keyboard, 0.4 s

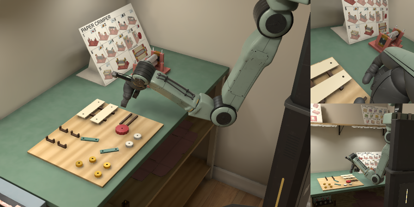R -105 993 1514, -33 94 2, 8 0 100, 19, tips 22 28 129, 23 79 130, 8 52 89, -13 48 79. Base. Camera 1099, 1 55 83, 100 -3 0

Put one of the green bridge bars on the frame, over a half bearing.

> a17 f19 s81 q7 l7 x5 thumb -1 4 1 index -1 1 1 middle 0 0 1 ring 0 -1 1
